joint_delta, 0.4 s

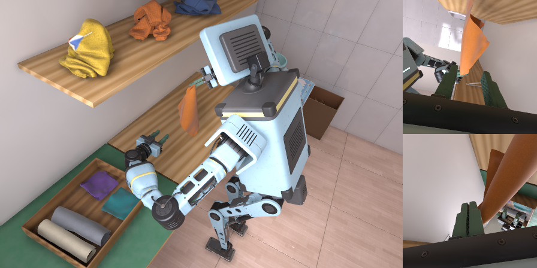R joints 147 48 -107 144 48 -50 -157, 441 -63 340, 65 55 -52, -69 14 -71, 2. L joints 51 69 -38 109 156 -58 87, 422 217 220, 2 -100 -8, 100 2 -1, 41. Torso joints 399. Base. Camera -134 970 1149, 31 -65 -69, -85 -51 10

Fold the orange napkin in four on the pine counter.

R442542522493407613495498 B500500500
